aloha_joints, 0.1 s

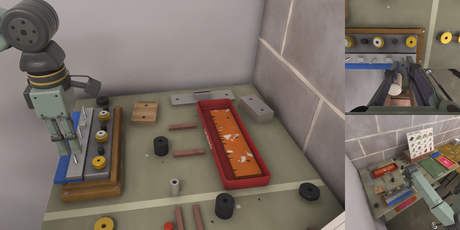R joints -53 110 78 108 67 94 -4, 672 -41 103, 0 0 -100, -81 -58 0, 18. Torso joints 619. Base. Camera 391 -442 484, 71 39 -59, 47 -88 -3
[-0.925, 1.926, 1.366, 1.889, 1.171, 1.641, -0.063, 0.15, 0.619, 0.000, 0.000, 0.000]

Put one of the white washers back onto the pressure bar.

[-0.923, 1.923, 1.370, 1.893, 1.175, 1.636, -0.067, 0.13, 0.619, 0.000, 0.000, 0.000]
